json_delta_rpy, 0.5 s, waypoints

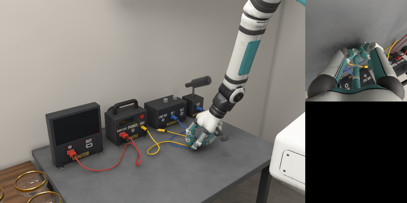R 576 -163 17, 37 27 -89, 89 17 42, 12, tips 0 -5 146, 18 -6 146, 11 15 147, -11 16 146, -12 -1 147. Base. Camera 34 603 573, 66 -65 -38, -70 -71 1

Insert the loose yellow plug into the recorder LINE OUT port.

{"arm": {"position": {"x": -10.1, "y": -37.2, "z": -1.3}, "rotation": {"roll": -0.1, "pitch": 0.1, "yaw": -0.1}, "grip": 0.09, "thumb": {"thumb_x": 0.0, "thumb_y": -2.1, "thumb_z": 0.7}, "index": {"index_x": 0.4, "index_y": 0.0, "index_z": 0.2}, "middle": {"middle_x": 0.2, "middle_y": 0.0, "middle_z": -0.2}, "little": {"little_x": 0.6, "little_y": -3.0, "little_z": 0.0}}}
